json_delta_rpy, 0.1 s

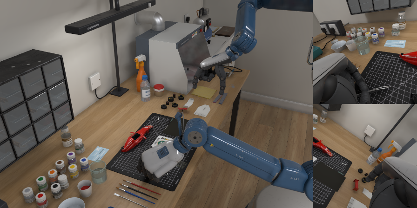R 580 17 935, 2 6 -100, 100 -1 2, 78, tips 21 0 177, 21 136 179, 9 62 105, -14 57 94, -31 55 84. L 637 491 771, 26 -21 -94, -64 -77 0, 0, tips 25 -55 154, 27 -73 156, 9 -64 89, -15 -61 80, -31 -59 72. Camera 238 1201 1568, 40 -76 -51, -89 -46 -1

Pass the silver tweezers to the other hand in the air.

{"right": {"position": {"x": 4.1, "y": 10.6, "z": 2.0}, "rotation": {"roll": 1.1, "pitch": -0.5, "yaw": 0.0}, "grip": 0.48, "thumb": {"thumb_x": 0.0, "thumb_y": 3.6, "thumb_z": -0.1}, "index": {"index_x": 0.0, "index_y": -3.7, "index_z": 0.1}}, "left": {"position": {"x": 0.0, "y": -0.6, "z": 8.4}, "rotation": {"roll": -0.3, "pitch": 0.0, "yaw": -0.2}}}
